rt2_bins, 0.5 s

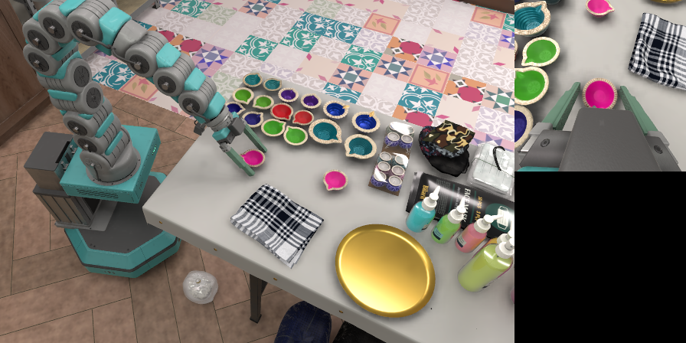R 553 -101 15, 63 -18 -75, -27 -96 0, 74. Camera 642 -753 856, -8 59 -80, 99 14 0

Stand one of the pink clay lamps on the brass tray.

0 129 127 128 128 128 128 38
